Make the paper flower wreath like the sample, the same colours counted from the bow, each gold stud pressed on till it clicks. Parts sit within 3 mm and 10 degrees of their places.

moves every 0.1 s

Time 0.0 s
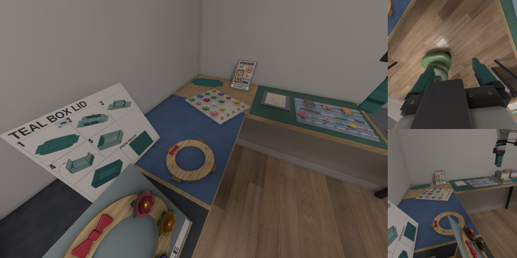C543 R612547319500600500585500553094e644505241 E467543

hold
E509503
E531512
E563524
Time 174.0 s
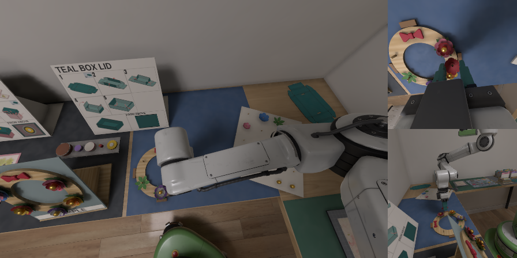C566 R487635269500600500599500512034e573558264 E529566

R450500478e453513516
R450500478500501500500e451514513
R451501478e450514510
R452502479e451513507
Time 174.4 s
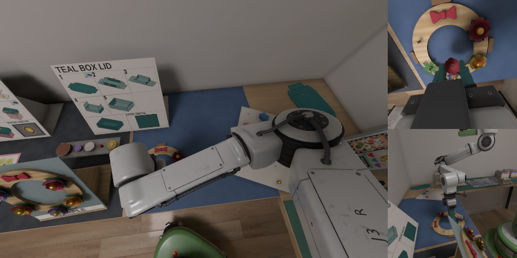C566 R466635261500600500599500512034e553563270 E529566

R456502481500501501500e454510504
R463504484
R472505488500501500500
R483507493
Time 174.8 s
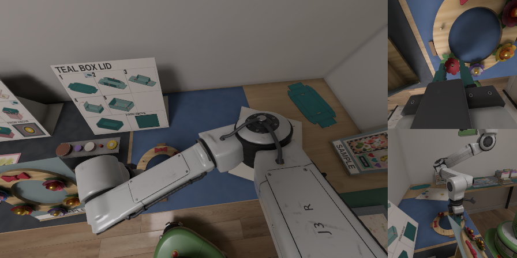C566 R451637255500600500599500510034e536568271 E529566

R492508496
R497507499
R499504499
R500502500
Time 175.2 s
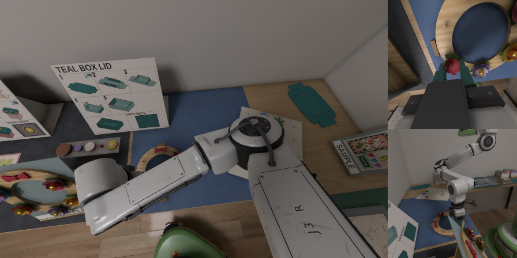C566 R450640254500600500599500510034e533569270 E529566

hold
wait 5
R500500500
R500501500
R500502500
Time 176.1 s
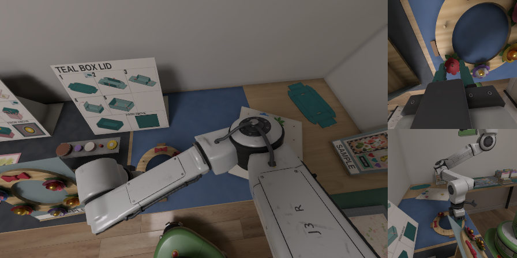C566 R450640254500600500599500510034e533570270 E529566

R500502500
R500503500
R500504500
R500507500
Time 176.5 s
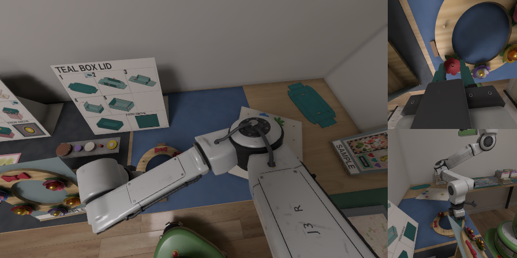C566 R450641254500600500599500510036e533570270 E529566

R500510500
R500506500
R500504500501500500497
hold
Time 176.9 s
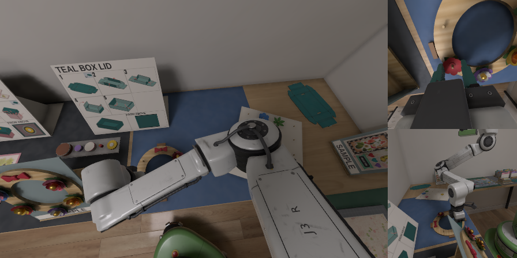C566 R450644254500600500599500510042e533572269 E529566

R500501499500500500497
hold
hold
R500500500500500500509
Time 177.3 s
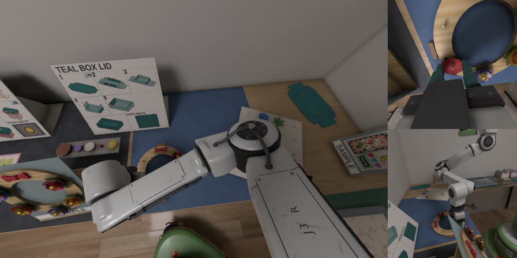C566 R450644254500600500599500510045e533572269 E529566

hold
R500500500500500500509
hold
hold
R500500500500500500510
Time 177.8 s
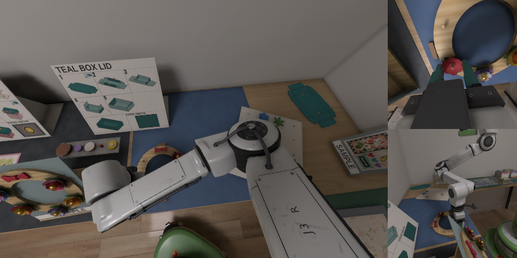C566 R450644254500600500599500510052e533572269 E529566

R500500500500500500508
hold
hold
hold
hold
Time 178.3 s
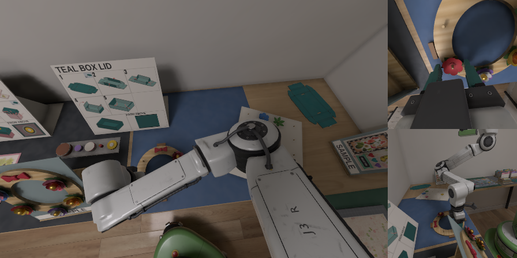C566 R450644254500600500599500510055e533572269 E529566

hold
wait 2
R501492500500499500497
R504485500500499500496e504489505
R515484502500498500500
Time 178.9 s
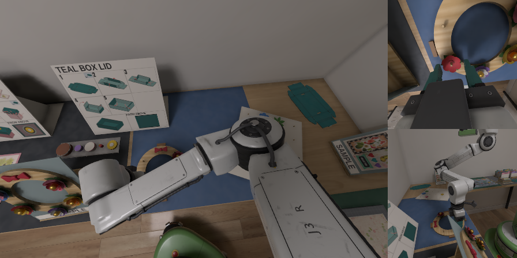C566 R451640254500600500599500511055e534570270 E529566

R528487506500497500500
R541491508500496500500
R549494509500496500497e550487497
R554497509500496500500e554484494
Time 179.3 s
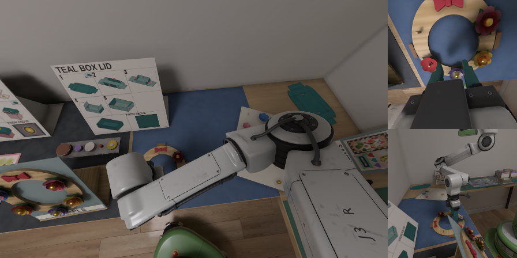C566 R469637257499600500599501517048e551565270 E529566

R556498510500497499497
R556499510500497499500
R556500510500496500497
R557500510500496500500e552479478
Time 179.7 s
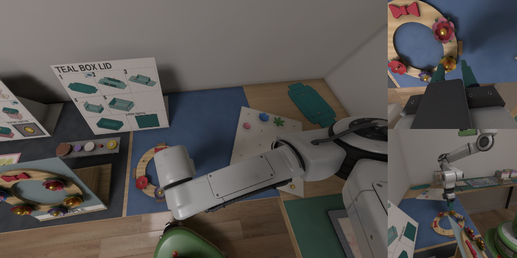C566 R493636261499600500598501522042e574559263 E529566

R557500510499497499500e549476476
R556500511500497499500e545475474
R556500510500496500500
R556500510500496500500
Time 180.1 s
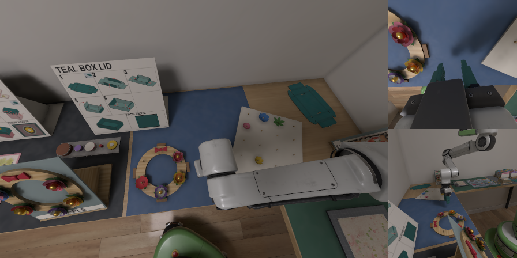C566 R517637265500600500596500527042e594549251 E529566

R556499510500497500500
R556499510500497499500e531473469
R557500510500496499500e525473471
R556500511500496500500e522474471
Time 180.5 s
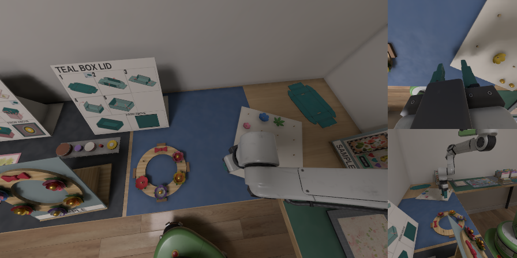C566 R542637269500600500595500532042e608538237 E529566

R555500511500497500500e519475472
R553501510500497500500e515479477
R550503509500496500500e513489476
R541504507500496500500e512503475
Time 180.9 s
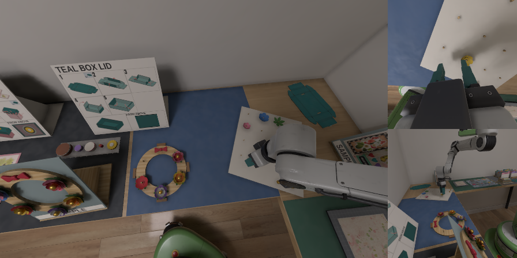C566 R564638273500600500593500537042e614530226 E529566

R531505505500497499500e508506482
R520507503500498499500
R512507503500498500500
R505507501
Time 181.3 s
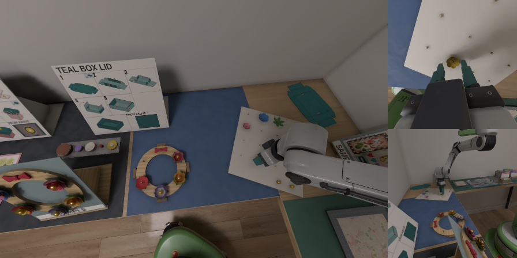C566 R571641275500600500591500540042e616532221 E529566

R501504500
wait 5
R500500500
hold
hold
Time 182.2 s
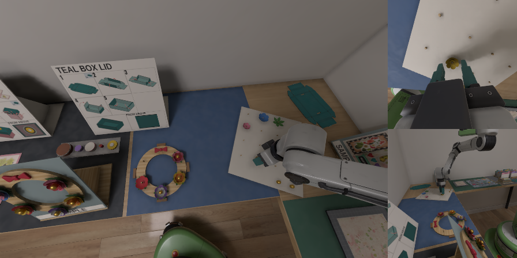C566 R572642275500600500591500540042e616533221 E529566

R499506500
R499511500e500515498
R500510500e501519494
R500505500e502515492
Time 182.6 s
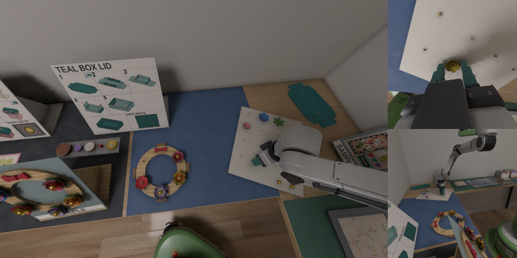C566 R571645275500600500591500541042e616538220 E529566

R500502500e501509495
hold
hold
R500500500500500499497
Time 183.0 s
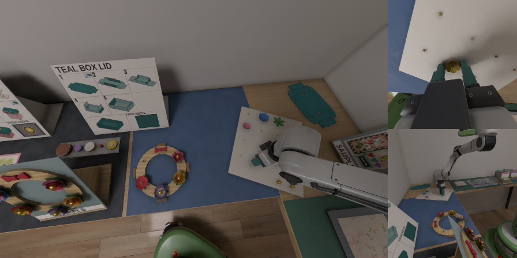C566 R571645275500600500591500540042e617540218 E529566

R500500500500500500496
hold
hold
R500499500500500500497
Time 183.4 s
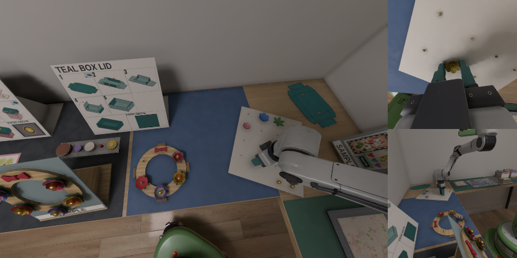C566 R571645275500600500591500540036e617540218 E529566

hold
R500499500500500500497
hold
R500500500500500499497
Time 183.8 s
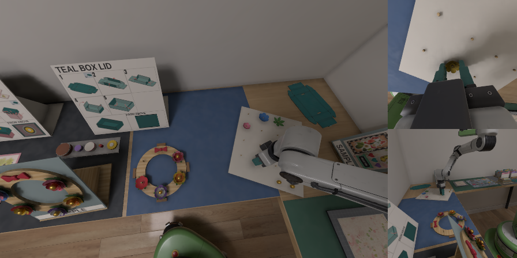C566 R571645275500600500591500540033e617540218 E529566

hold
hold
R500500500500500500497
hold
hold
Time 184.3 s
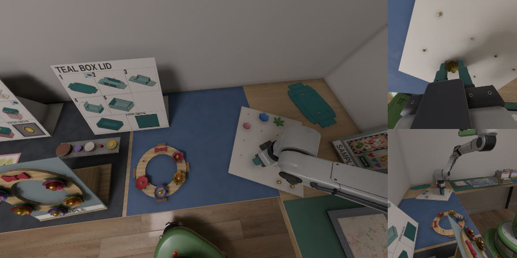C566 R571645275500600500591500540029e617540219 E529566

hold
R500500500500500500497
R500500500500500500496
R500500500500500500509
R500500500500500500497
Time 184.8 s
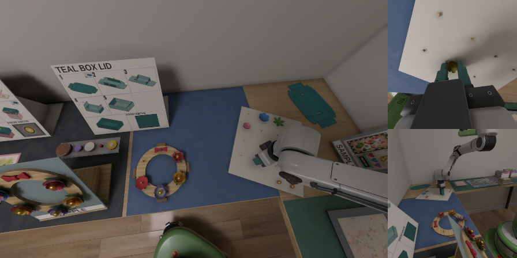C566 R571645275500600500591500540027e617540219 E529566

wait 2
R500500500500500500509
hold
R500500500501500500497
hold
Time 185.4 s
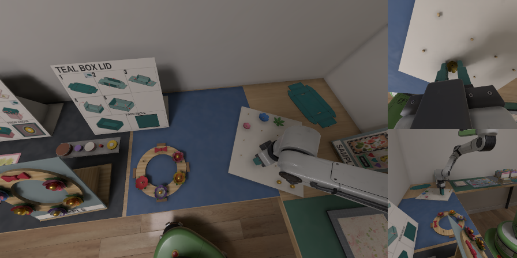C566 R571645275500600500591500540026e617540219 E529566

R500500499
hold
R500499499
R500497500
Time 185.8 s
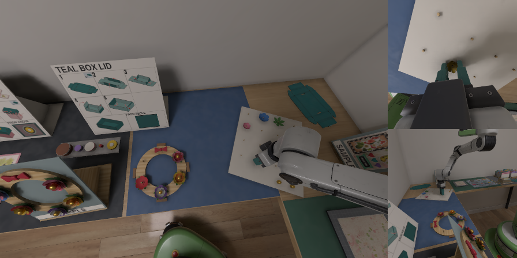C566 R571645275500600500591499540025e617540218 E529566

R499492500
R497485499500499500500
R492480498
R479481497499498500500
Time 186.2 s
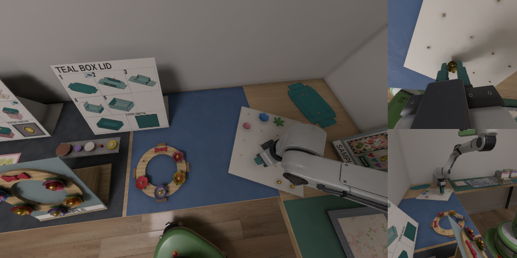C566 R570640274500600501591499541024e617536218 E529566

R465484494e494495516
R453489492500498500500e491503521
R448493490500498500500e489511523
R445496490500498501500e484518527
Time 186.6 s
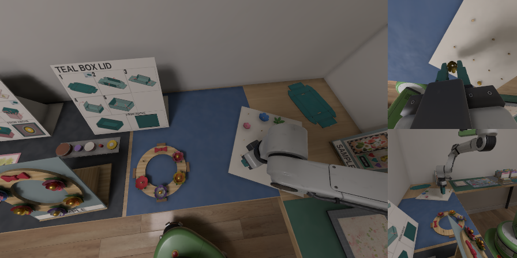C566 R552635271500600500590500544024e614537226 E529566

R445498490500498500500e481518531
R444500490500497500500e476521534
R444500490e472521535
R445500490500498501500e469520534
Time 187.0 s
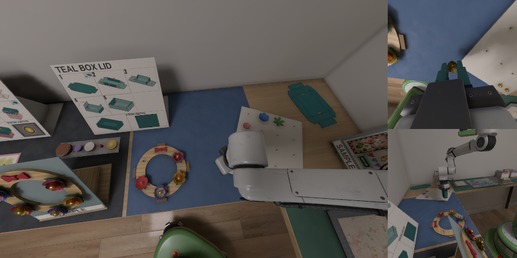C566 R528634268500600500588500547024e604546240 E529566

R445500489500498501500
R445500489500498500500
R445500490500498500500
R445500490500497500500e453518531
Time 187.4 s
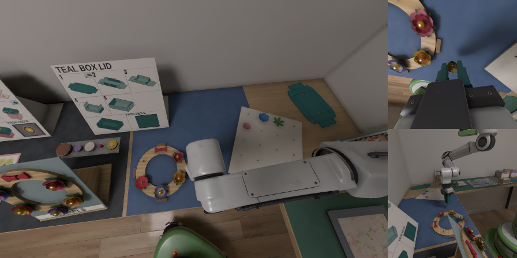C566 R505634264500600500587500549024e588555255 E529566

R445499490e450515529
R446500490500498500500e448514525
R446500490500498501500e446513521
R445500490500498501500
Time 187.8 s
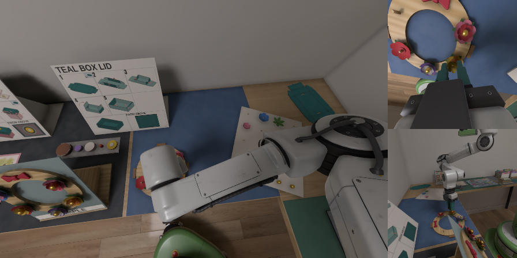C566 R481635260500600500585500552024e566561266 E529566

R445500490500498500500
R448501490500498500500
R453502491500498500500
R461504493500497500500e460505504
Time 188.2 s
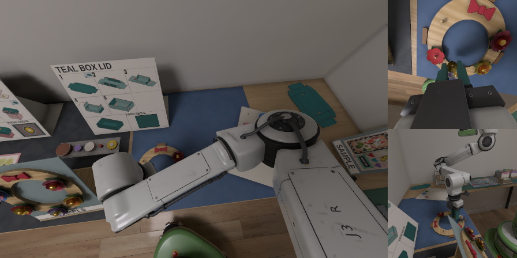C566 R459635256501600500584500555024e543566271 E529566

R469505494e468503502
R481507496500498501500e481504499
R490508498e491504498
R497507500
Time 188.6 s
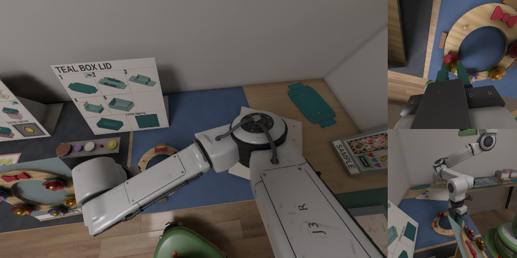C566 R450638254500600500582500557024e533568271 E529566

R499504500
R500502500
hold
hold
